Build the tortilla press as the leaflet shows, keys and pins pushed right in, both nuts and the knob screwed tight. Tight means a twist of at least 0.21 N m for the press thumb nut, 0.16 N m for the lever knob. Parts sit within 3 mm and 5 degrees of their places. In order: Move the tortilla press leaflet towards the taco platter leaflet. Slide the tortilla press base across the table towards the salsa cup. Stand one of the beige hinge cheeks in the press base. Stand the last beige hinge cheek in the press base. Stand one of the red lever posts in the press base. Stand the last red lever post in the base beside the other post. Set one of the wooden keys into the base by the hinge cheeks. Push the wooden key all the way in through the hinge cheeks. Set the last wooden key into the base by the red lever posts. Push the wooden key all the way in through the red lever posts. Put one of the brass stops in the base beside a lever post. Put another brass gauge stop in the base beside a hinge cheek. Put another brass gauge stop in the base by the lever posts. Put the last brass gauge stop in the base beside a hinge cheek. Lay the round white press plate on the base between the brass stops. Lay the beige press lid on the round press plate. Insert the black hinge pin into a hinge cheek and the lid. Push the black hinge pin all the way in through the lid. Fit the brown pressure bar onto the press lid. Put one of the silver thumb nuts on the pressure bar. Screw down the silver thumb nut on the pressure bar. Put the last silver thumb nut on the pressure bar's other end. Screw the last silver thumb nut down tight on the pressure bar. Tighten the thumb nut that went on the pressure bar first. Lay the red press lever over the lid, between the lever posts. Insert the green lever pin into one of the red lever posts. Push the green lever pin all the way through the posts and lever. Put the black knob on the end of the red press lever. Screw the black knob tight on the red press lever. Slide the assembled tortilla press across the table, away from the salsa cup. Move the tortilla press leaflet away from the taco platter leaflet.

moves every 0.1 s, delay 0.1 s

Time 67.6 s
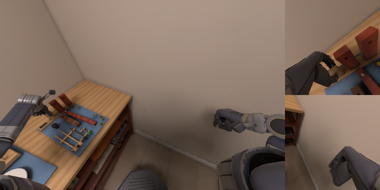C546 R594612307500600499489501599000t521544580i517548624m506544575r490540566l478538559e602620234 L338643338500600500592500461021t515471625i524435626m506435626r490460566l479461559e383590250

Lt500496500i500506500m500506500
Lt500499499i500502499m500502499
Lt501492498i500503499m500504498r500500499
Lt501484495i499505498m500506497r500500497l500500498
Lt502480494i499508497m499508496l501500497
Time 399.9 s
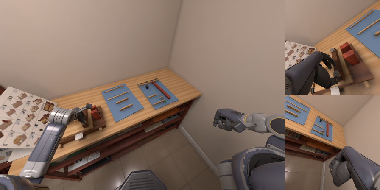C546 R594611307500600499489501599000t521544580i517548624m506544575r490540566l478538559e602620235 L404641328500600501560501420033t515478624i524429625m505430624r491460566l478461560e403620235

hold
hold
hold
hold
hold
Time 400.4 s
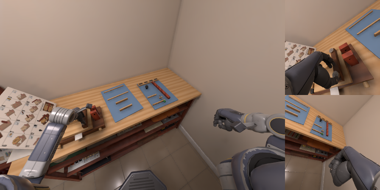C546 R594611307500600499489501599000t521544580i517548624m506544575r490540566l478538559e602620235 L404641328500600501560501420034t515478624i524429625m506428625r491460566l478461560e403620235

hold
hold
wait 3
L498504494
L497510490e504503488
L498513492
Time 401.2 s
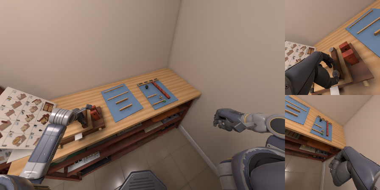C546 R594611307500600499489501599000t521544580i517548624m506544575r490540566l478538559e602620234 L403643326500600501560500420034t515478624i524429625m506428625r491460566l478461560e404620232

L499513497499500500500
L500508499
hold
hold
hold
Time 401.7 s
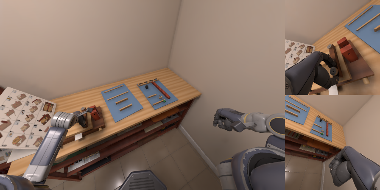C546 R594611307500600499489501599000t521544580i517548624m506544575r490540566l478538559e602620235 L403647326500600500560500420034t515478624i524429625m506428625r491460566l478461560e405621231

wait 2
L499500499
L498500500501500501500t500499500
Lt500493499i499502499m500503499r500500499l501500499
L500499499t500498500i500502500m500502500l501500500
Lt501493499i500503500m500503499l500500499
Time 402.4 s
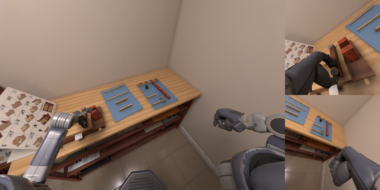C546 R594611307500600499489501599000t521544580i517548624m506544575r490540566l478538559e602620235 L402647326499600500560501420030t515475624i523430625m506430625r491460566l479461559e405621231

Lt501484496i499507499m500507498r500500497l500500497
Lt503472490i498514496m499513495
Lt504466485i498516495m499515494r500500497
Lt503469486i498516495r500500497l501499498
Lt503468486i498518494m500514495l501499498
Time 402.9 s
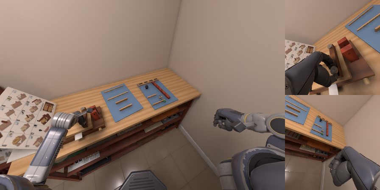C546 R594611307500600499489501599000t521544580i517548624m506544575r490540566l478538559e602620235 L403647326499600500560501420018t516468623i523434624m505436623r491460562l479461556e405622231

L499499499500501500500i498519494r499500497l500500498
Li498518494r499500497l500500498
Lt502474490i498514496m500510497l500500498
L500499499500499500500t501482494i498510497m501506498r500499497l500499498
Lt501484494i498509497m501505498l500499498
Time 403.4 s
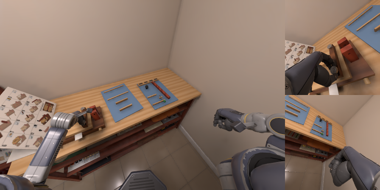C546 R594611307500600499489501599000t521544580i517548624m506544575r490540566l478538559e602620235 L403647326499600500559501419018t516468623i524434625m505437624r490460558l479460553e405621231

Lt500486495i498509498m501504498
Lt500487496i498508498r500498499l500499499
Lt500486496
L500500499500508500500t501479493i498512497m500508497
L500500499500522500500t502477492i498513496m500509497r499499500
L499499498500531500500t502475491i498515496m500511496e483483483
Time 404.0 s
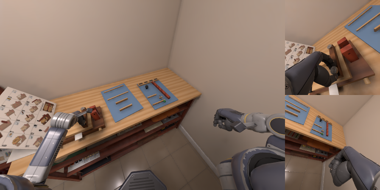C546 R594611307500600499489501599000t521544580i517548624m506544575r490540566l478538559e602620234 L403647326499600500556501417019t515469623i524434625m506436624r490458556l478458551e405621230

L499499499500534500500t502476491
L500500499500496500500t503473489i497517495m499513495
hold
hold
hold
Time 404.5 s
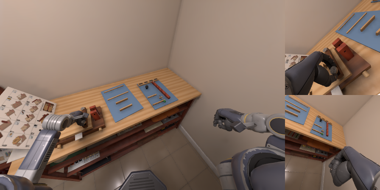C546 R594611307500600499489501599000t521544580i517548624m506544575r490540566l478538559e602620235 L402647326499600500538501408018t514468623i524435625m505436624r489457556l478458551e402618226

hold
L500500499500512499500t504475490i498514495m501510496
L501500499500526499500t504477491
L501500498500531499500t504475490
L501500498500531500500m500511496
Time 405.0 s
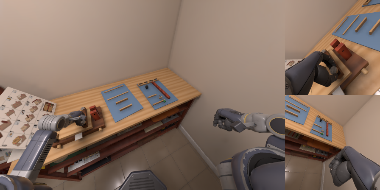C546 R594611307500600499489501599000t521544580i517548624m506544575r490540566l478538559e602620235 L402647326500600500514500401018t515468624i524435625m506436624r489457556l478458551e397613224

L501500499500531500500t504471488i497517494m500513495
L501500499500531500500t504468485i497519493m499514494
L501500499500531500500t505466484i496520493m499515493
L501499499500531499500i496519493
L501499499500531499500t505467485
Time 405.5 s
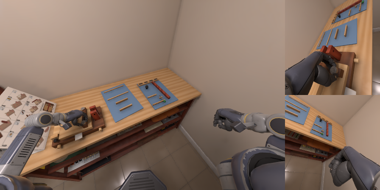C546 R594611307500600499489501599000t521544580i517548624m506544575r490540566l478538559e602620235 L402647326500600500457500410017t515468623i524435625m505437624r489457556l478458551e390605228

L501499499500531500500t504474489i498516494m501511495r500499499
L501499499500531500500t502478492i498514496m501509497
L501500499501531500500e492487526
L501499499501531500500m500508497
L501499499500531501500
